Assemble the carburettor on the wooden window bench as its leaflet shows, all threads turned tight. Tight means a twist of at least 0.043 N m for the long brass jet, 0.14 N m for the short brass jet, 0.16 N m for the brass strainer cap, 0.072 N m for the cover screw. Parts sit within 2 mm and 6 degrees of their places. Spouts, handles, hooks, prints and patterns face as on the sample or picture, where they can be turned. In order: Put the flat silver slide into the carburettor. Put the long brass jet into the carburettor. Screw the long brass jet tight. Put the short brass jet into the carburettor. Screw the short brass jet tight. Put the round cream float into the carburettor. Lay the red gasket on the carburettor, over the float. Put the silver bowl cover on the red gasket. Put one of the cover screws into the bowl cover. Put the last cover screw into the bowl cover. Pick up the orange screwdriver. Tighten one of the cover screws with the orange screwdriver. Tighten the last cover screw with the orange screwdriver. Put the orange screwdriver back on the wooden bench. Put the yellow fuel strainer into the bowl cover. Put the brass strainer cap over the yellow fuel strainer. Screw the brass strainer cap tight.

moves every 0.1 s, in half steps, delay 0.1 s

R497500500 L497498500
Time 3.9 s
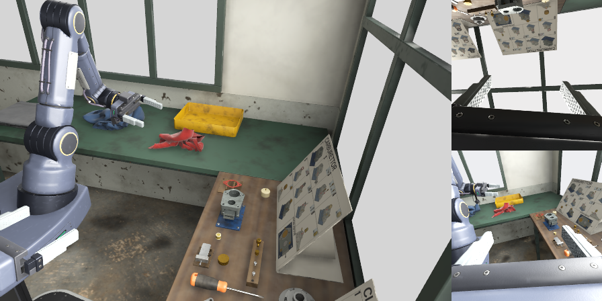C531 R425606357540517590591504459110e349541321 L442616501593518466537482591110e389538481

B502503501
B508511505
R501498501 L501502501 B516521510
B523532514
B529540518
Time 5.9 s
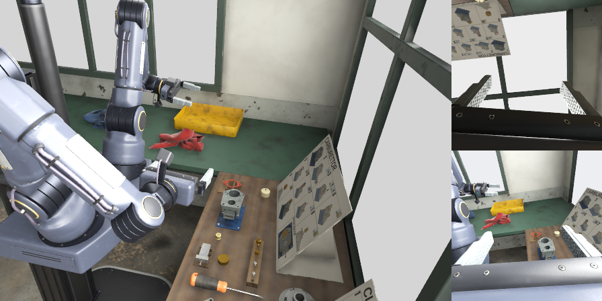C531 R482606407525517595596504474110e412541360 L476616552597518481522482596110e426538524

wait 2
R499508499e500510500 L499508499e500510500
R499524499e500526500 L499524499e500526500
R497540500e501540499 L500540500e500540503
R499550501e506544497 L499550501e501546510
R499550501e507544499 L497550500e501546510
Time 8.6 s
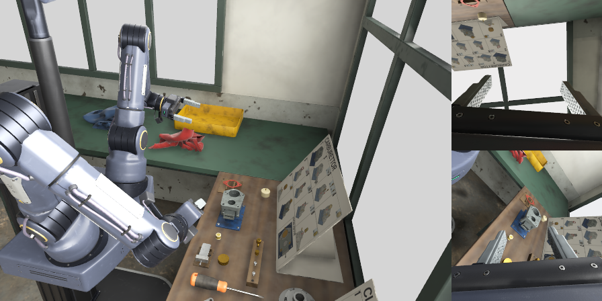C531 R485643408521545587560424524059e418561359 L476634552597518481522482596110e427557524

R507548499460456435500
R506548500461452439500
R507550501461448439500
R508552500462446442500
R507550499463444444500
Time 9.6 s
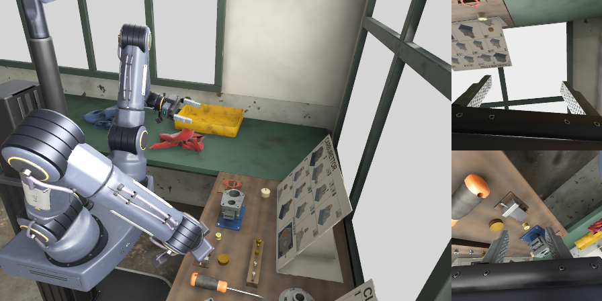C531 R490670408512578562425466558058e432567357 L476634552597518481522482596110e426557524

R504538499473444465500
R504528499480460477500
R501516499489476486500
R499506499494488494500
hold
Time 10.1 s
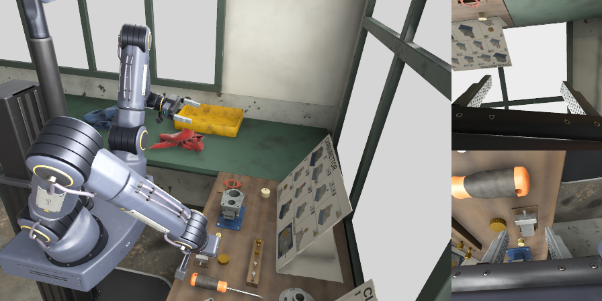C531 R492679408510586549402499522058e438569358 L476635552597518481522482596110e427557524

R497500500500500500500
hold
hold
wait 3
R496498499
hold
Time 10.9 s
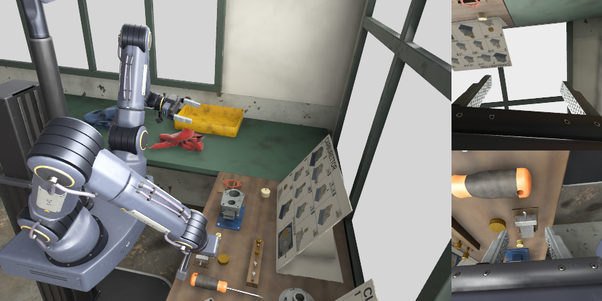C531 R492680408510587549402500520058e439569358 L476634552597518481522482596110e426557524

R499498499
hold
hold
R497504500
R499510499
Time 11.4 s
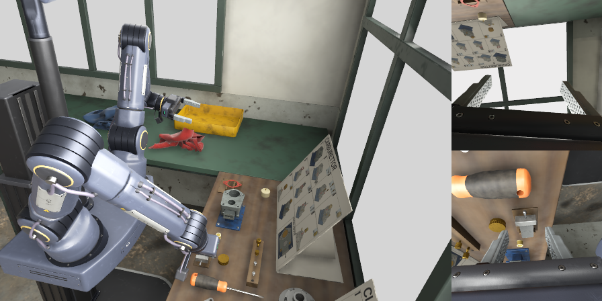C531 R491679408510587549402500520058e438569358 L476634552597518481522482596110e426557524

R499522499
R500528497
R499530496
R497526497
R499520499
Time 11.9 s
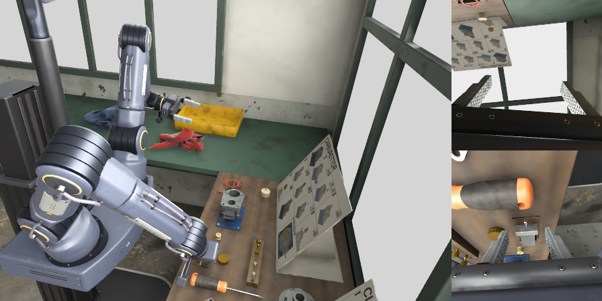C531 R492685407510587549402500520058e442573357 L476634552597518481522482596110e426557524

R499512501
hold
hold
R499498499500500500460
R499498499500500500460
R499498499500500500460
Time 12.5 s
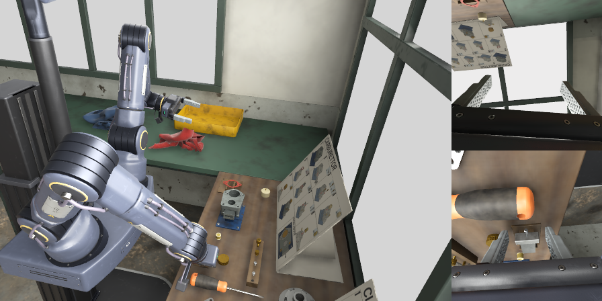C531 R491688407510587549402500520058e445575356 L476634552597518481522482596110e426557524

hold
R499498499500500500460
R499500499500500500462
hold
hold
hold
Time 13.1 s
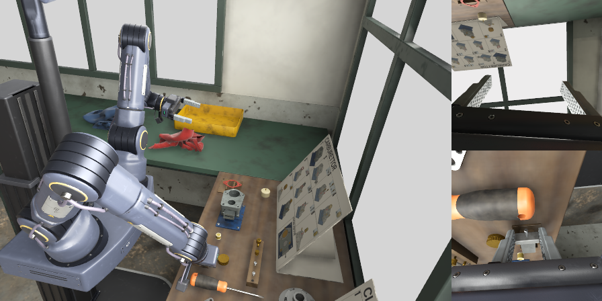C531 R492688407510587549402499520037e444575356 L476634552597518481522482596110e426557524

hold
R497492500
R499482501
R500468503
R504460507
R520464520
R537474537
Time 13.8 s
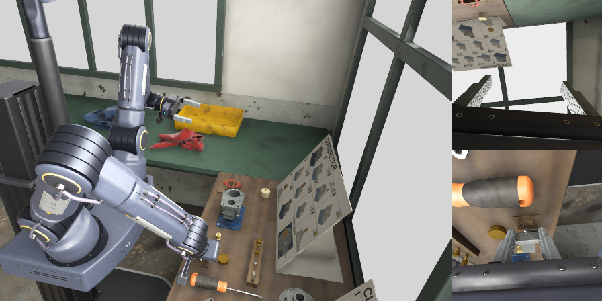C531 R492682408510587549402500520037e441571358 L476634552597518481522482596110e427557524

R555490555
R561504566501502499500e555516546
R548506565e548514548
R531504556e533510538
R516500538e519508524
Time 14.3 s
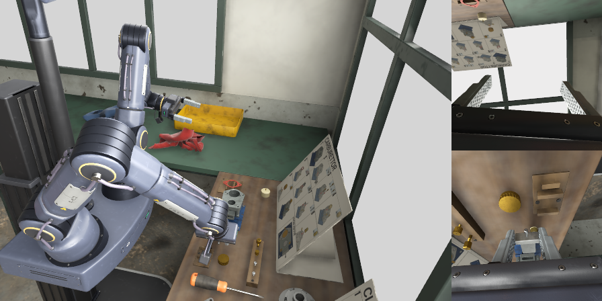C531 R505680422510587549402499521037e451573368 L476635552597518481522482596110e427557524

R506498523e510504513
R501498510e504500504
Re501500501
hold
hold
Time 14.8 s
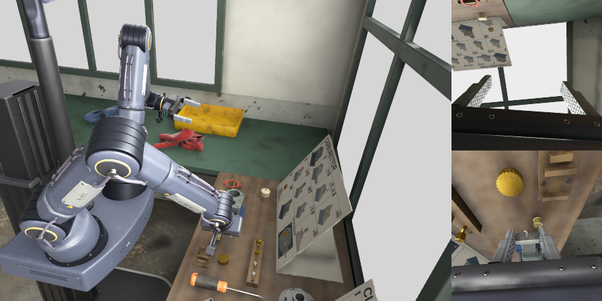C531 R508681428510586549402500521037e454574372 L476635552597518481522482596110e426557524

R497498500499500499500
R497498506497500500500
R499498513
R502498518497500500500
R504498527
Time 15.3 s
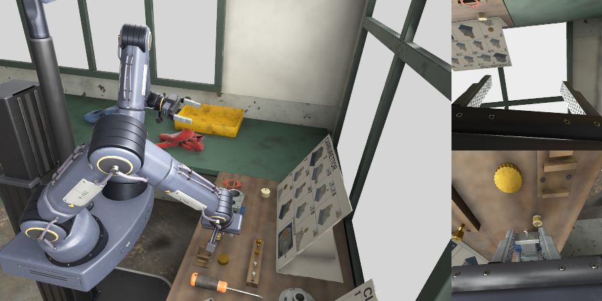C531 R508681430510587548402500521037e454574373 L476635552597518481522482596110e426557524

R506498534
R507498544
R507498547500500500500
R506498542
R506498531
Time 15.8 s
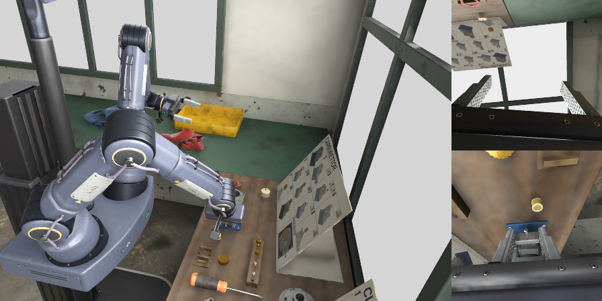C531 R510681441510588547402500521037e457574381 L476635552597518481522482596110e426557524

R503498520
R501498510
R500498506
hold
hold
R499498504500500500519
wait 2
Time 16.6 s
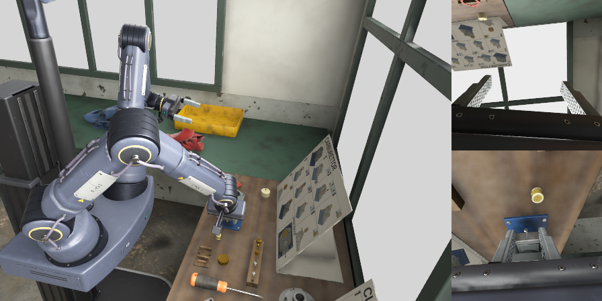C531 R511681444510588547402500521037e459575384 L476634552597518481522482596110e426557524

hold
hold
hold
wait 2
R499498499
hold
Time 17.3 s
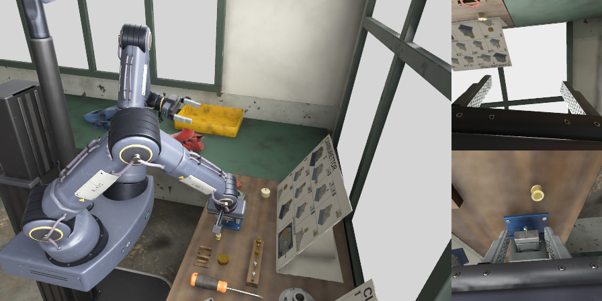C531 R511681445510588547402500521056e459575385 L476635553597518481522482596110e426557524

R497494497
R496486493
R496474487
R494466483
R498462479499498499500
R507462473493494499472
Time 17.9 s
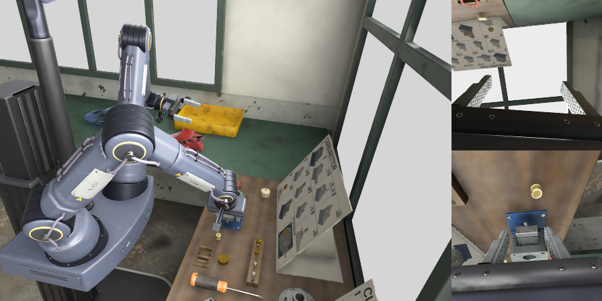C531 R510676443510588547402500521056e456573383 L476635552597518481522482596110e427557524

R524474465482484496500
R539490457472474494500
R558506450462462496500
R572514444455456497500
R573518446456456499500
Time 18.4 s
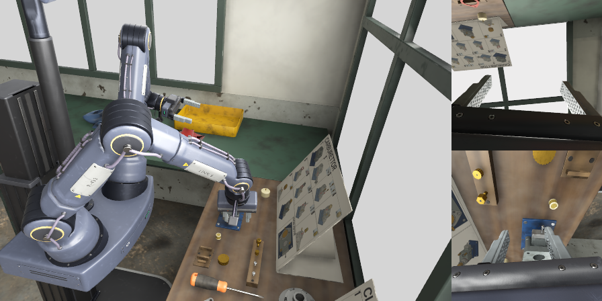C531 R519671433506595530400505502056e456573387 L476635552597518481522482596110e426557524

R562514452460462500500
R544510464472470500500
R527506479483482500500
R511502489492492500500
hold
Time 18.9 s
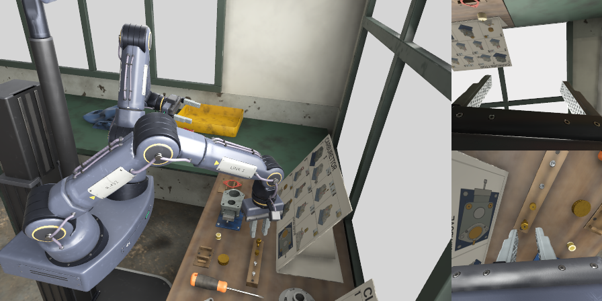C531 R534675422500600501405500470028e467583397 L476635552597518481522482596110e426557524

hold
hold
R497504500
R499510501
R499516501
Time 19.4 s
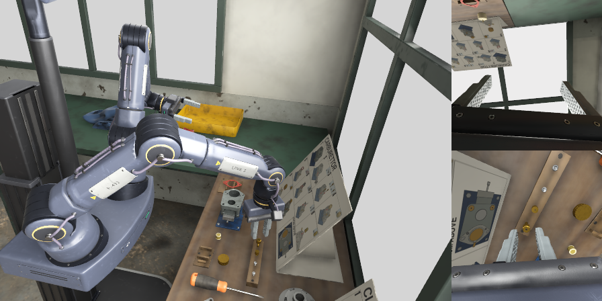C531 R534676422500600500405500469028e467584398 L476635552597518481522482596110e426557524

R499522499500498500500
R497524497
R499520499
R497514500
R497508500
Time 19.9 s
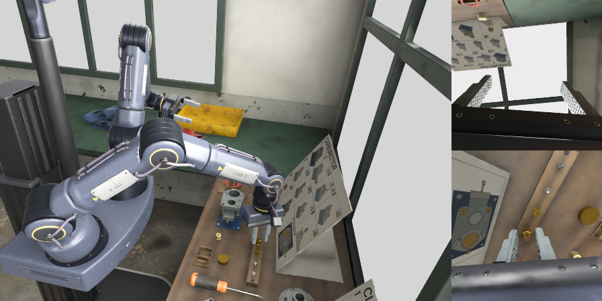C531 R534681422500600500405500468028e469586398 L476635552597518481522482596110e426557524

R499504499
hold
hold
R497498497501500499472
hold
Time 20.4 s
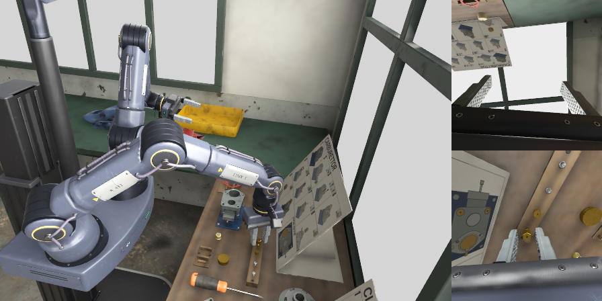C531 R534682422500600500405500468028e469587398 L476635552597518481522482596110e426557524

hold
hold
hold
R497498500
hold
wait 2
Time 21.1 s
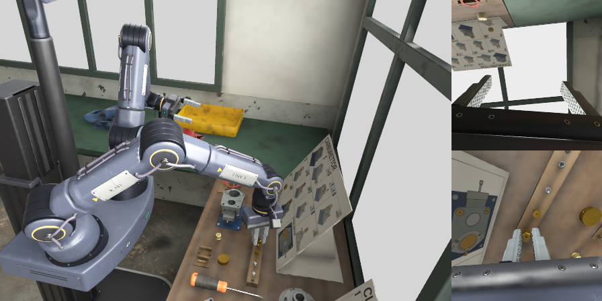C531 R534682422500600500405500468012e469587398 L476635552597518481522482596110e426557524

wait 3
R499492499
R499484499
R499472499
R497462500500498500500
R490452507500492500500
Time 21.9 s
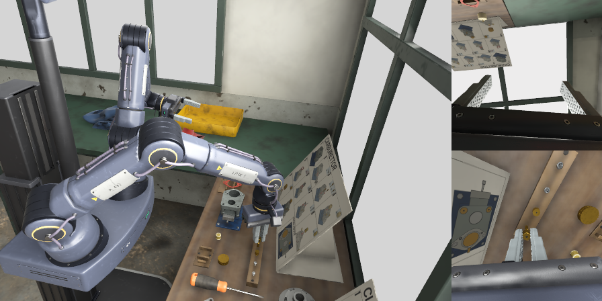C531 R534679422500600500405500468011e468585398 L476635552597518481522482596110e426557524

R483446517500482500500
R469446531500466500500e475468509
R456448544500452500500
R447452557500440500500
R438460565500434500500
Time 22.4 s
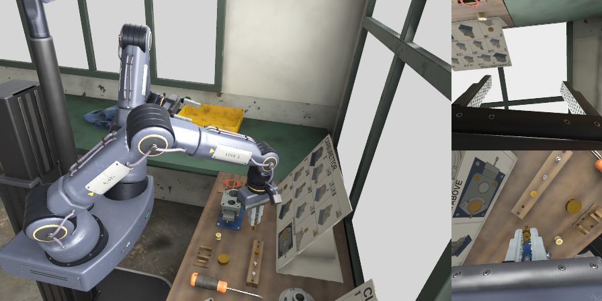C531 R528666429500600500416500447011e462578399 L476635553597518481522482596110e427557525

R434474570500432500500
R435488571500434500500
R440498567500438500500
R448506555500448500500
R461508540501462501500
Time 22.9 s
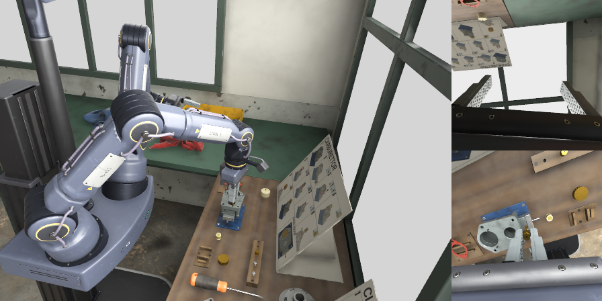C531 R512661447501600500461500408011e456572401 L476635553597518481522482596110e427557525

R473506524501476501500
R487502510500490500500
hold
R499500499500500500500
hold
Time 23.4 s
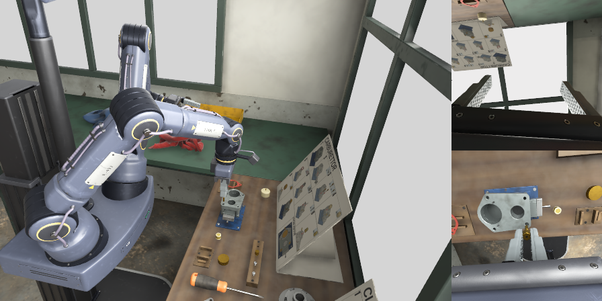C531 R506662453500600500480500402011e455572403 L476635552597518481522482596110e427557524

hold
R499500499
R499504499
R497506497
R497506497
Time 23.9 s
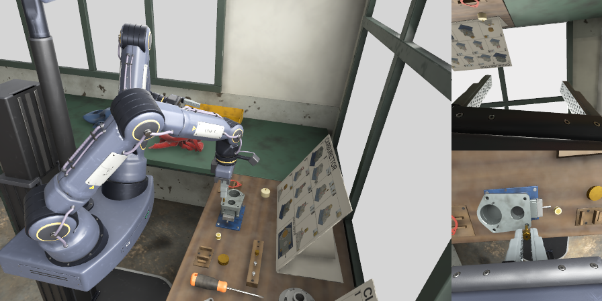C531 R507663453500600500481500402011e456572403 L476635552597518481522482596110e426557524

R499510499
R497516500
R497520500
R499520499
R499518499
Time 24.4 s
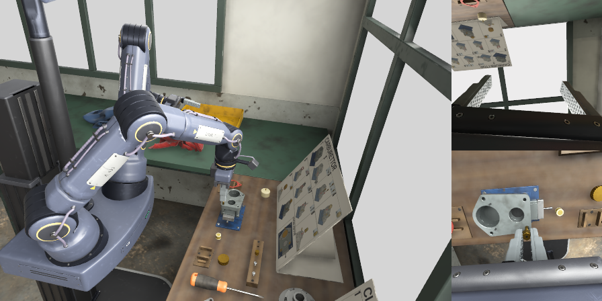C531 R506667453500600500481500402011e457573403 L476635552597518481522482596110e426557524

R499516499
R499512499
R499508499
hold
R499500499
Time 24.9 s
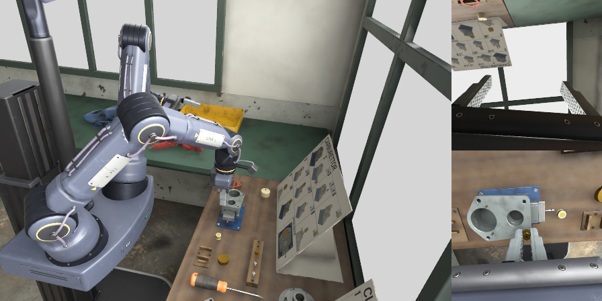C531 R506671453500600500481500402011e458575404 L476635552597518481522482596110e426557524

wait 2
R499500499500546500500
R499500499500592500500e482490530
R499500499500610500500
R499500499500612500500
R499500499500614500500
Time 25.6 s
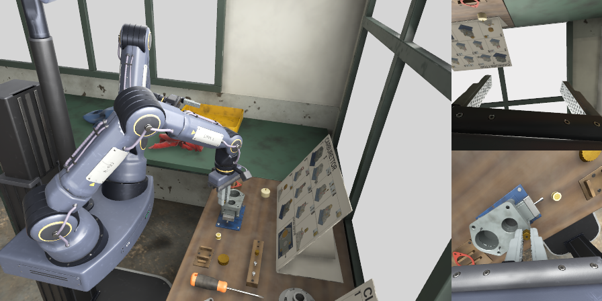C531 R506671453500600500426500433011e456573408 L476635553597518481522482596110e426557524

R499500499500612500500
R499500499500612500500
R497500497500612500500e478494540
R497500497500610500500
R497500497500612500500
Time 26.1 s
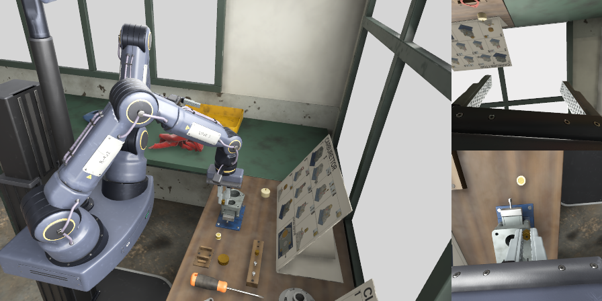C531 R506671453500600500405500530011e450571417 L476635553597518481522482596110e426557524

R497500497500612500500
R497500497499610501500
R497500497499612501500
R496500499500612500500e479508544
R496500499500612500500
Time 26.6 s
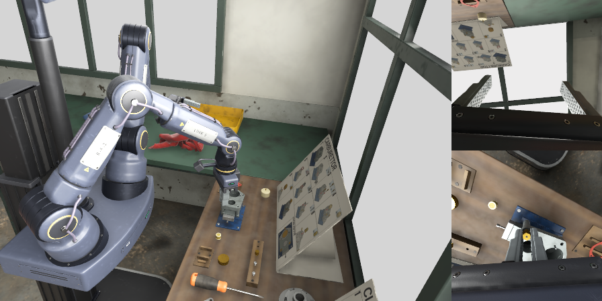C531 R507671453500600500477500597011e445571427 L476635552597518481522482596110e426557524

R496500499500614500500
R496500499500612500500
R496500499500612500500
R497500500500614500500e482520544
R497500500501612501500
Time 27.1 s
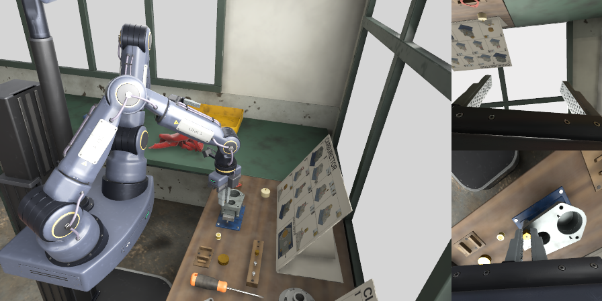C531 R507671453501600500572500569011e440574437 L476635552597518481522482596110e426557524

R497500500500612500500
R497500500500612500500
R497500500500612500500e486526540
R497500500500614500500
R497500500500614500500
